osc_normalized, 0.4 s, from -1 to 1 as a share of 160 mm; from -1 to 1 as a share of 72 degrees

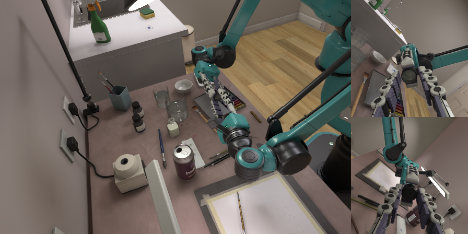R 530 -337 915, 47 88 -1, 76 -40 52, 28. L 545 -309 914, -46 -89 2, -45 25 86, 36. Camera 948 117 1408, -35 -64 -69, -80 59 -14

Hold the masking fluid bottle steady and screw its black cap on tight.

[-0.006, -0.007, 0.000, 0.000, 0.000, 0.000, 0.99, 0.018, 0.028, -0.002, 0.000, 0.000, 0.000, 0.14]
